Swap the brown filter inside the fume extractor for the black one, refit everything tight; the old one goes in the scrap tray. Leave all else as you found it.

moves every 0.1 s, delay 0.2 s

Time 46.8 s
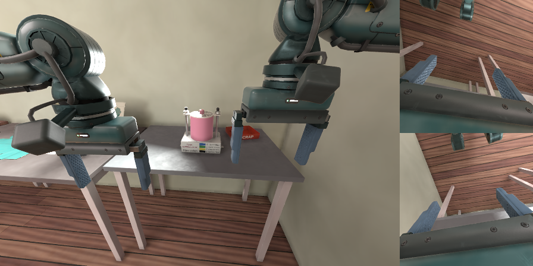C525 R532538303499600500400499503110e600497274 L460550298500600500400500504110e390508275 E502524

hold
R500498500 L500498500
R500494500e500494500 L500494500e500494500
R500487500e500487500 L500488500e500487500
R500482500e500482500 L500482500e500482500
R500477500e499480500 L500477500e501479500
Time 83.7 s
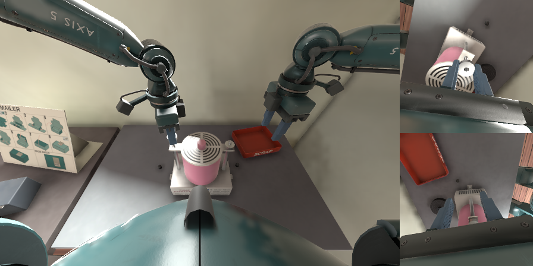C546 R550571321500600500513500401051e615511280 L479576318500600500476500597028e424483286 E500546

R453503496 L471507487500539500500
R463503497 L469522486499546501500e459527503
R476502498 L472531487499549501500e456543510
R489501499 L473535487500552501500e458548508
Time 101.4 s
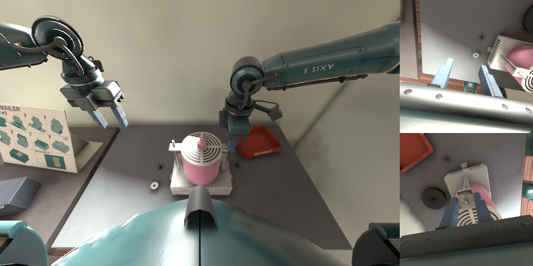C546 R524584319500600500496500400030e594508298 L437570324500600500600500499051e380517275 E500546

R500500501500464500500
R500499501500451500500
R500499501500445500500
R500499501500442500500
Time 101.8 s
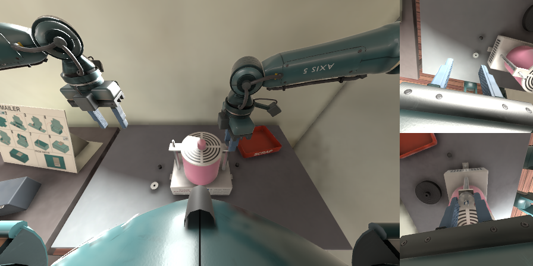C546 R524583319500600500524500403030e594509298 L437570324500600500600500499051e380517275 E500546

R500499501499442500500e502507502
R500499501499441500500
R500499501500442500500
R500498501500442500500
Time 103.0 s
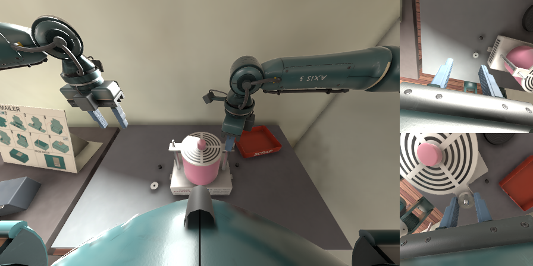C546 R524583318501600500526500597030e597520301 L437569324500600500600500499051e380517274 E500546

R500497501499442500500e500504501
R499497501500441500500
R499497501500441500500
R500497501500442500500e499504501
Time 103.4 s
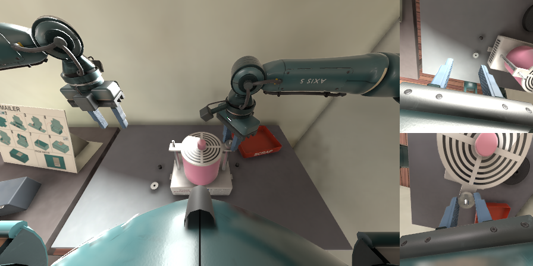C546 R524583318500600500441500581030e597523301 L437570324500600500600500499051e380517274 E500546

R500497501500441500500
R500496501500442500500
R499496501499441500500e499502501
R499496501499442500500e498500501
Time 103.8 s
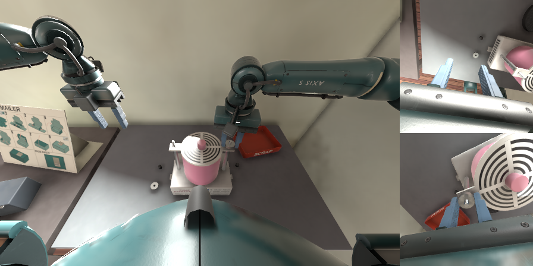C546 R525583318500600500400500506030e598526302 L437570324500600500600500499051e380517274 E500546

R499496501500442500500e499502501
R500499501500449501500e501504500
R500500501500457501500
R500500501500474500500
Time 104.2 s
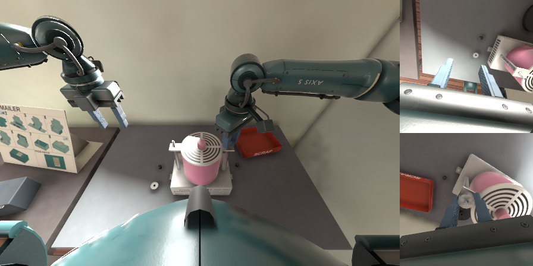C546 R524582319500600500432500426030e597528302 L437570324500600500600500499051e380517275 E500546

hold
hold
L500500500
R500499501 L501500500500500500495
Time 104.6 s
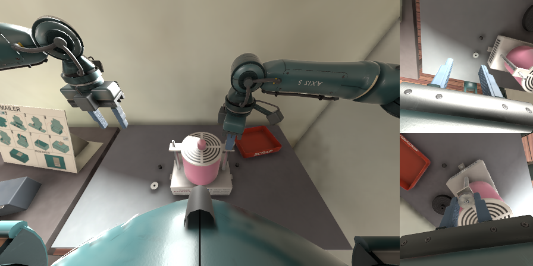C546 R524582319500600500468500405030e598529302 L437570324500600500600500499051e380517275 E500546

R500496501 L510501499
R500491501 L521501498
R500487501 L534502497e519489520
R500484501 L545503496e527485526
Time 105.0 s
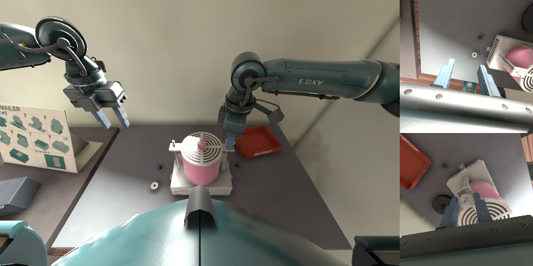C546 R525581319500600500468500405030e598528302 L440570323501600500600499499046e381517275 E500546

R503479501501502500500 L551503496
R508476502501505500500 L553503495500500500500
R519489502500512500500 L552503495
R529505503500517500500 L552503495
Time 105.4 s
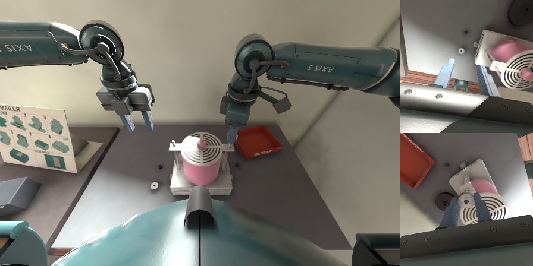C546 R525573319500600501466501406030e598525301 L460571321500600500600500499046e392511286 E500546

R528519503500519500500 L552503495e543491522
R523529502499521500500 L553503495e546491520
R521538502500524500500 L549504496
R522545503500527500500e518518487 L546505496
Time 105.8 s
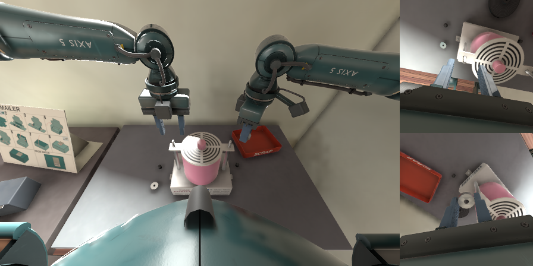C546 R536577320500600500443500418030e606526296 L483572319500600500600500499046e410507298 E500546

R522548503500528500500e515519488 L535507496
R521549502500528500500e512519489 L521507498
R519548502501528500500 L508504500
R518548503501528500500
